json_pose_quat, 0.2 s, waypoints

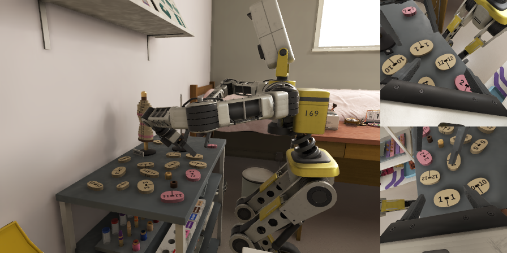R 397 30 69, 5 71 -71, 100 -8 0, 95. L 401 152 81, -51 -49 -71, -69 72 -1, 108. Base. Camera 128 1033 391, 27 -93 -23, -96 -28 0
{"right": {"position": [0.397, 0.030, 0.069], "rotation": [0.261, -0.678, -0.627, -0.280], "gripper": 0.095}, "left": {"position": [0.401, 0.152, 0.081], "rotation": [0.353, 0.344, -0.858, 0.145], "gripper": 0.108}, "base": [0.000, 0.000, 0.000]}

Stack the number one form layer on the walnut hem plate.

{"right": {"position": [0.397, 0.035, 0.068], "rotation": [0.264, -0.673, -0.633, -0.278]}, "left": {"position": [0.381, 0.188, 0.075], "rotation": [0.363, 0.274, -0.884, 0.112]}}
